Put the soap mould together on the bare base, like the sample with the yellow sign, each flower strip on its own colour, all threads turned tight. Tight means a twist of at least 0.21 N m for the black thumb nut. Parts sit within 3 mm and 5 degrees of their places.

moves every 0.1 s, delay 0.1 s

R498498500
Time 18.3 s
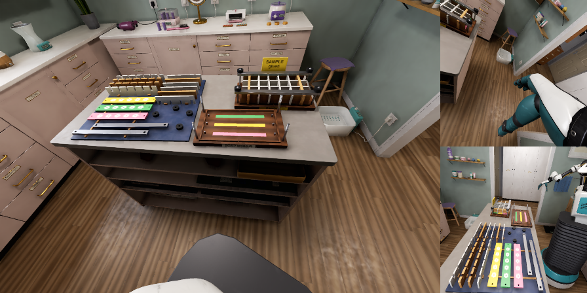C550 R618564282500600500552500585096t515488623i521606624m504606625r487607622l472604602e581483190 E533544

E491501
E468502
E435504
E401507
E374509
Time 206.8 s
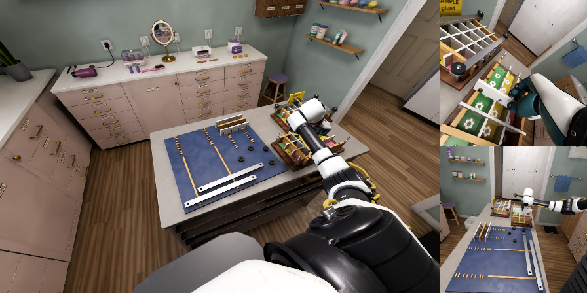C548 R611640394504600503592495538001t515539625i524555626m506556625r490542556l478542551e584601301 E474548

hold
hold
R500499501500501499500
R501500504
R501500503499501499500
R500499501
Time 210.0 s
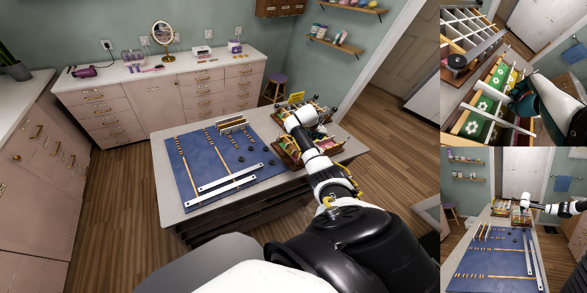C548 R611648396505600500594496534001t514539625i524554625m506556625r490543556l478542551e576604305 E474548

R499498499
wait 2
R499502499
R499505499
R499508498
R499507499
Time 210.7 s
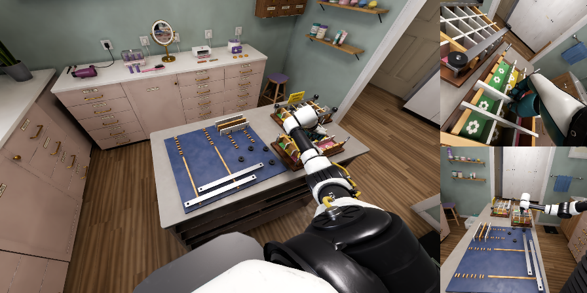C548 R611651396505600500594496534001t514539625i524554625m506556625r490543556l478542551e575604306 E474548

R499506498
R499503499
hold
hold
hold
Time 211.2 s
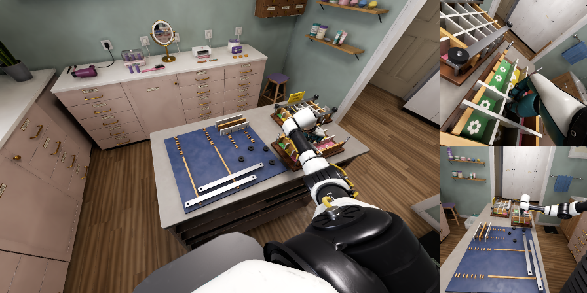C548 R611653396505600500594496534001t514539625i524554625m506556625r490543556l478542551e574605306 E474548

Rt501509497i498495499m500496498
R499498498t500501500i500500501m500499500
Rt500498500i500502500m500502500
Rt500496500i501505500m500504500
Rt500490499i501510499m500509499r500499502l500499501
R500496499i500508499r500498506l500499503
R500488499t501495500i499504500m500504500r500499504
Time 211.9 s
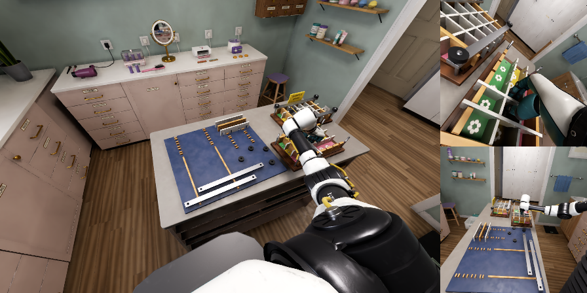C548 R611653395505600500594496534019t514530624i525563625m506564625r490541558l478541552e574605306 E474548

R499477499r500499503l501499505
R499468498m500499500r500499505
R499464498t500501500l500500503
R500466498r500500504l500500502
R499471499
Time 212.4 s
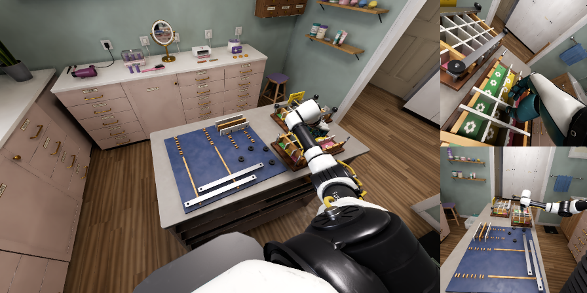C548 R611640395505600500594495534020t515529625i524564626m506564625r490540565l478540558e579601306 E474548

R499482499
R498491499l501500501
hold
Rl500499501
Rl500499501
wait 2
B500499503
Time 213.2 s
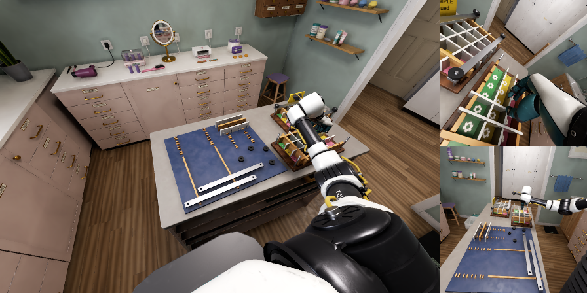C548 R611636395505600500594496534020t515530625i524564626m506564625r490540566l478539560e580600306 E474548

B498495513
B496489529
B494483544
B493478556
B491474566
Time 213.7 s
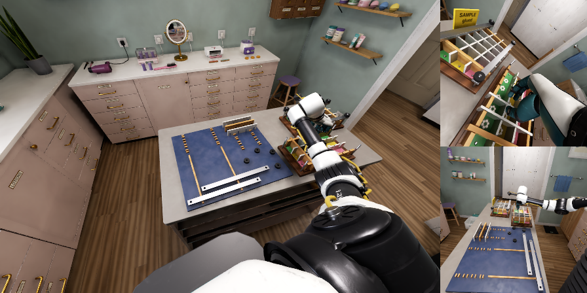C548 R612636396505600500594496534020t515530625i524564626m506564625r490540566l478539560e581600307 E474548

B490472573
B490470577
B491470578
B491471573
B492474567
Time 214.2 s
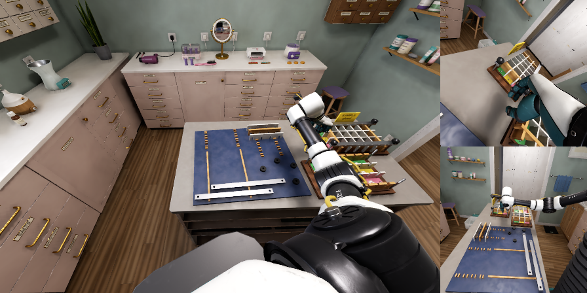C548 R611636396505600500594496534020t515530625i524564626m506564625r490540566l478539560e580600306 E474548

B493478557
B494483545
B495488531
B498494515
hold
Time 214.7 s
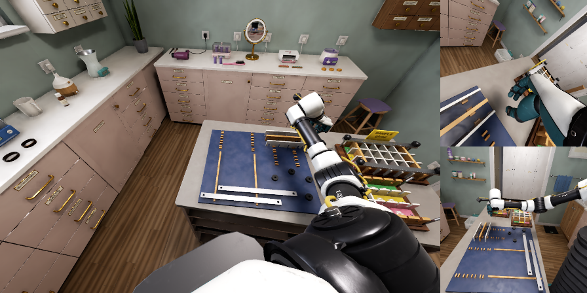C548 R610636395505600500594496534020t515530625i524564626m506564625r490540566l478539560e579600306 E474548

R499498499
hold
hold
hold
R497499501500496500500t500503499i500498499m500499500
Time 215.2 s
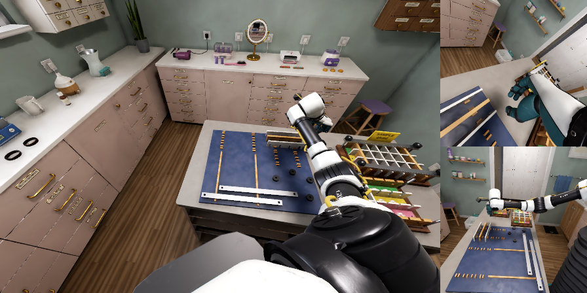C548 R611636396505600500594496534020t515530625i524564626m506564625r490540566l478539560e580600306 E474548

R493500504500492500500t501511497i499494498m500496498r500500499l500500498
R489501507501487500500t500505498i499497499m500498499r500500501l500500499
R486502510501484500500t501512496i499494498m500495498r500500498l501501498
R484503512501480500500t502518493i499491497m500492497r500500497l501501497
R482505514500477500500t503522491i499489496m499490496
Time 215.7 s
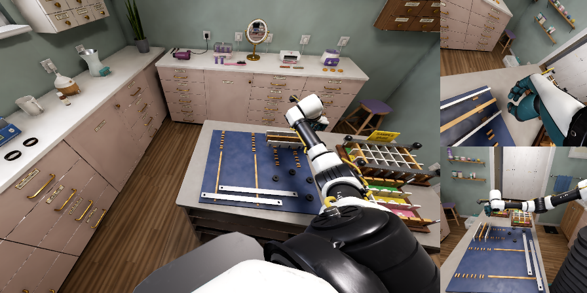C548 R606637400505600501585495553000t516544620i523556623m506558623r490540564l479540557e581601305 E474548

R481505516501474500500t502514494i499493498r500500497l500500498
R479505517501474500500t499484506i501506503m500506504r500500502l500500502
R479505516501474500500i500506502m501507504r500501503l500500502
R479505516501474500500
R480504516501474500500r500500502l500500502
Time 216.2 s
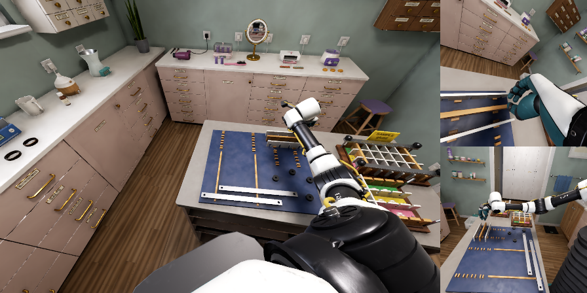C548 R597641408504600503556495583012t515534625i523561625m506561625r490541565l479540558e580602304 E474548

R481504516501474501500
R481505515501475501500
R482504515501476500500l500499501
R484506513501480500500
R487507510501484500500
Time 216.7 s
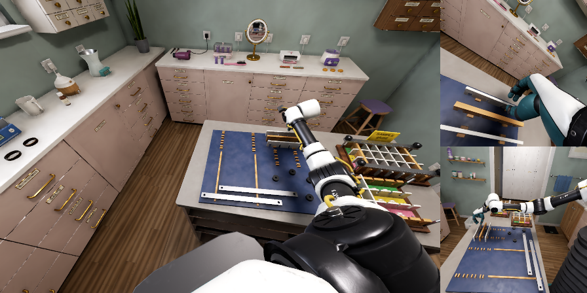C548 R589644415502600505519495598014t515532625i523562625m506561625r490540566l478539560e576601308 E474548

R492512505501490500500
R496514501
R499511498
hold
R500498498500500500500
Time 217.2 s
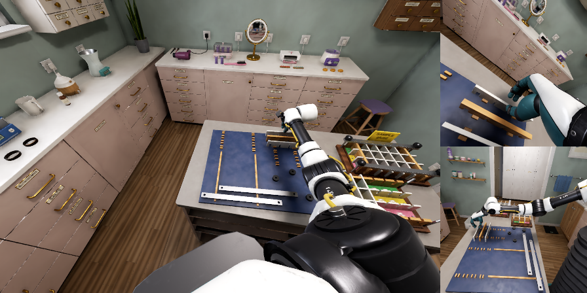C548 R587650417501600506510494599015t515532625i523562625m506561625r490540566l478539560e573602310 E474548

hold
hold
R499498499
hold
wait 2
R500504497500499500500
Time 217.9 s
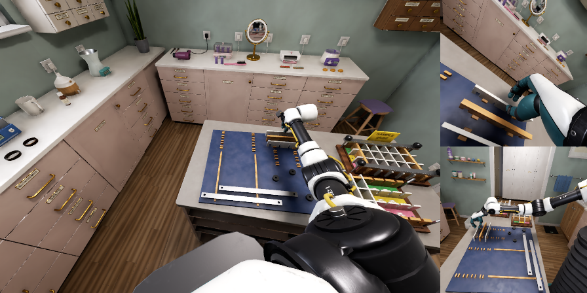C548 R587650417501600506510494599015t515532625i523562625m506561625r490540566l478539560e572602310 E474548

R500510497500499501500
R499515497
R499513498500500500500
R498508498
R499502498501501499500
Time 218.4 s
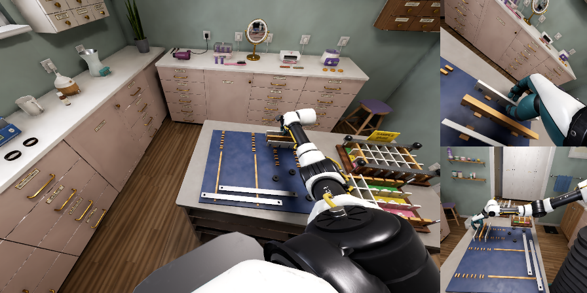C548 R587656417501600505509495599015t515532625i523562625m506561625r490540566l478539560e571603311 E474548

hold
Rt500507499i500496500m500495500
hold
Ri500496500m500495500
Rt500504500i500495500m500495500
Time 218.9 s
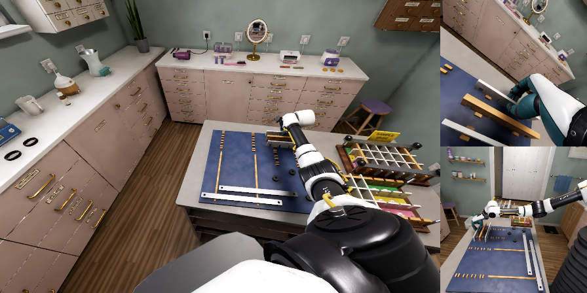C548 R587656417501600506510494599005t515538624i523558625m506557626r490540566l478539560e571603310 E474548

Rt500498500m500499500
Ri500495500m500500499
Rt500505498i500499499m500497498l501500499
Rt501513496i499497498m500494497r500500497l501501498
R499498499t502519494i499495497m499492497l501500497
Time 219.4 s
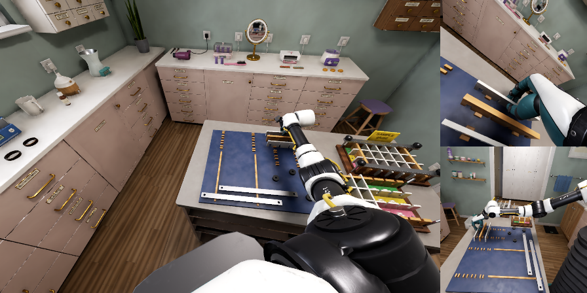C548 R587656417501600506510494599003t515538624i524555625m507555625r490540566l479539559e571603310 E474548

Rr500500497l501500497
Rt501515495i498493498r500500497l501500497
Rm500491496r500500497
Ri498493497r500500497l500500498
Rr500500497l500500498
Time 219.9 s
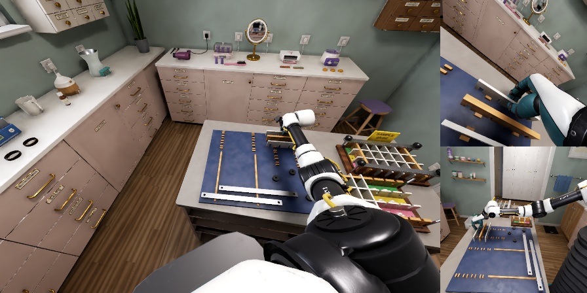C548 R587656417501600506510494599001t515539624i523555625m507555625r490540560l479539554e570603310 E474548

hold
Rr500501497l500501498
R499495498
R499489498
R500483498r499501499l500501499
R500477498
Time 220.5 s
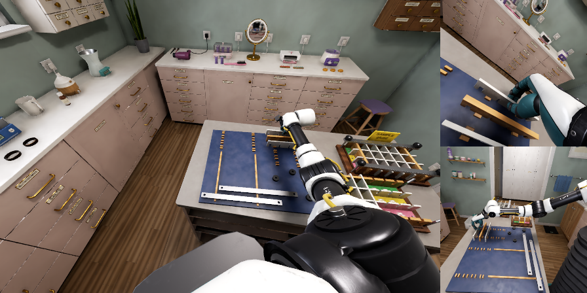C548 R587653417501600506510494599001t515539624i523555625m507555625r490541557l479540552e572603310 E474548

R499471498
R499463498i499494498r500502499l500501499
R499457498
R499456498
R499461498
